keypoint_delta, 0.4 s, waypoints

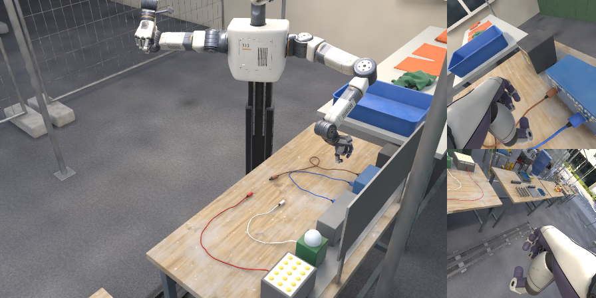R -359 692 1776, 0 100 0, -20 0 -98, 20, tips 17 22 106, 17 71 108, 6 44 75, -10 40 66, -22 39 59. L 511 1110 1464, 12 98 -15, -76 0 -65, 19, tips 17 -23 106, 17 -71 108, 7 -43 74, -10 -40 65, -21 -39 60. Base. Camera 1221, -2 57 82, 100 3 0

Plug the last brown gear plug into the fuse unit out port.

R500500499t500500500i500500500m500500500r500500500l500500501 L434505512469501508495501478t499499500i500500500m500500500r500500500l500500500 B500500500
